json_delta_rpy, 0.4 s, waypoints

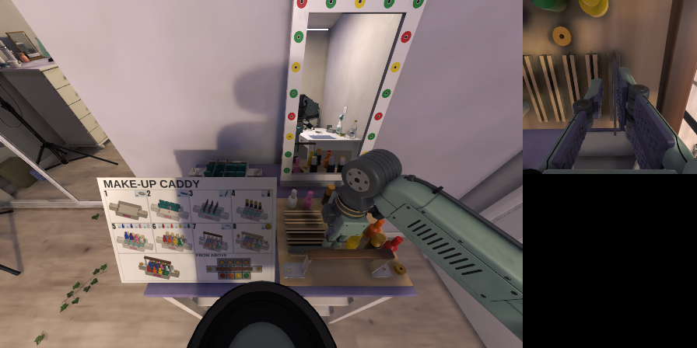R 459 -186 100, 0 0 -100, -100 2 0, 15. Base. Camera 238 0 553, 72 0 -69, 1 -100 0

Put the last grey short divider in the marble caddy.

{"arm": {"position": {"x": -5.9, "y": -4.8, "z": -40.1}, "rotation": {"roll": 0.0, "pitch": 0.5, "yaw": 1.5}}, "base": {"forward": -0.1, "left": 0.1, "turn_left": 0.0}}
